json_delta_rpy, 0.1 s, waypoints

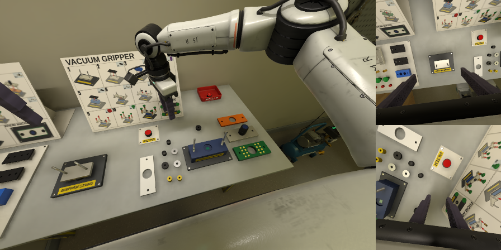R 517 -32 917, 2 -6 -100, 95 31 1, 44. L 401 331 1084, 0 0 -100, 0 -100 0, 128. Base. Head -14 51. Camera 144 -19 1286, 61 -15 -78, -24 -97 0

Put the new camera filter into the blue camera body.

{"right": {"position": {"x": -10.0, "y": 79.0, "z": -9.1}, "rotation": {"roll": 2.6, "pitch": 1.1, "yaw": -13.2}}, "left": {"position": {"x": 0.0, "y": 0.1, "z": -0.6}, "rotation": {"roll": -0.1, "pitch": 0.0, "yaw": 0.0}}, "base": {"forward": -0.3, "left": -0.1, "turn_left": 0.0}, "head": {"pan": 0.0, "tilt": -0.2}}
